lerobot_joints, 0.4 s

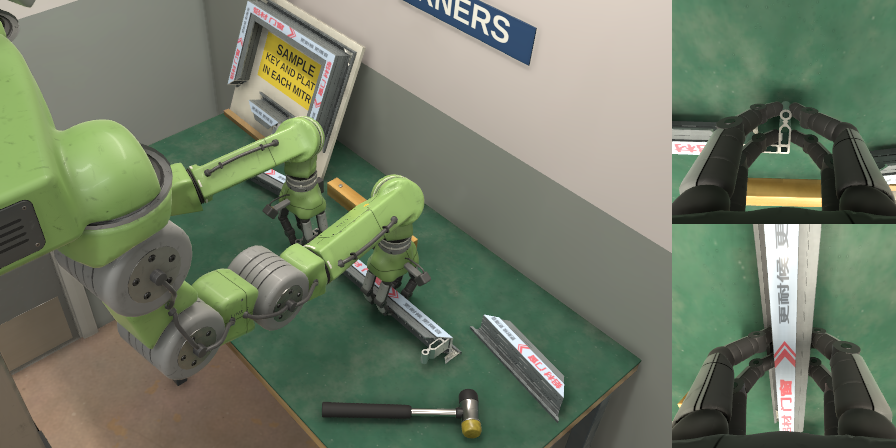R joints -9 13 46 33 144 110 -27, 579 -120 23, 0 0 -100, -100 -1 0, 14, tips 18 -14 146, 18 16 146, -18 16 146, -18 -14 146. L joints -12 4 47 48 42 -123 -35, 542 99 42, 0 0 -100, -2 100 0, 5, tips 18 12 146, 18 -9 146, -18 -10 146, -18 13 145. Torso joints 792. Base. Camera -118 -808 1119, 47 57 -68, 77 -63 0
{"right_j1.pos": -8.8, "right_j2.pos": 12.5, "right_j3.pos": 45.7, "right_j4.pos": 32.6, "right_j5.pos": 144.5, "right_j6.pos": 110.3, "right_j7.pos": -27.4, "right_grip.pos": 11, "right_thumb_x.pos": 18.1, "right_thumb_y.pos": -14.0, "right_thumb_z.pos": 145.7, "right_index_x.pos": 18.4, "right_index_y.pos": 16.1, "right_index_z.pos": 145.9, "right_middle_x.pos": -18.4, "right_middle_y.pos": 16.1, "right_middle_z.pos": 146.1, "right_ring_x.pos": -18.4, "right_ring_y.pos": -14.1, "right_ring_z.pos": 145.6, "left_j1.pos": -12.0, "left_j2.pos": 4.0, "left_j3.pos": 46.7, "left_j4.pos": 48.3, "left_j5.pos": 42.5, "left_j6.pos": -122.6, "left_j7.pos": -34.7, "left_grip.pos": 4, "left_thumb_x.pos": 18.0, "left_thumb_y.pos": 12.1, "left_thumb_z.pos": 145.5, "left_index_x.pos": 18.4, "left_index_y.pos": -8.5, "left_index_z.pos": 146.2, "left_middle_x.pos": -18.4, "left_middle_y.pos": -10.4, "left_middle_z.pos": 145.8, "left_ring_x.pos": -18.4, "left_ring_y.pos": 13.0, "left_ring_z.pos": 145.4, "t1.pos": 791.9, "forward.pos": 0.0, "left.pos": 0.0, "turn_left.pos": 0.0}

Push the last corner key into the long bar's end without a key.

{"right_j1.pos": -8.7, "right_j2.pos": 13.1, "right_j3.pos": 44.4, "right_j4.pos": 32.2, "right_j5.pos": 145.1, "right_j6.pos": 109.1, "right_j7.pos": -26.8, "right_grip.pos": 0, "right_thumb_x.pos": 17.8, "right_thumb_y.pos": 11.7, "right_thumb_z.pos": 132.1, "right_index_x.pos": 19.4, "right_index_y.pos": -21.2, "right_index_z.pos": 124.8, "right_middle_x.pos": -17.4, "right_middle_y.pos": -21.3, "right_middle_z.pos": 124.9, "right_ring_x.pos": -18.4, "right_ring_y.pos": 21.5, "right_ring_z.pos": 124.8, "left_j1.pos": -13.1, "left_j2.pos": 5.1, "left_j3.pos": 46.1, "left_j4.pos": 47.4, "left_j5.pos": 42.2, "left_j6.pos": -122.1, "left_j7.pos": -34.6, "left_grip.pos": 0, "left_thumb_x.pos": 18.0, "left_thumb_y.pos": -10.9, "left_thumb_z.pos": 133.0, "left_index_x.pos": 18.4, "left_index_y.pos": 26.7, "left_index_z.pos": 122.7, "left_middle_x.pos": -18.4, "left_middle_y.pos": 23.6, "left_middle_z.pos": 123.8, "left_ring_x.pos": -18.4, "left_ring_y.pos": -21.1, "left_ring_z.pos": 125.1, "t1.pos": 791.4, "forward.pos": 0.1, "left.pos": 0.1, "turn_left.pos": 0.0}
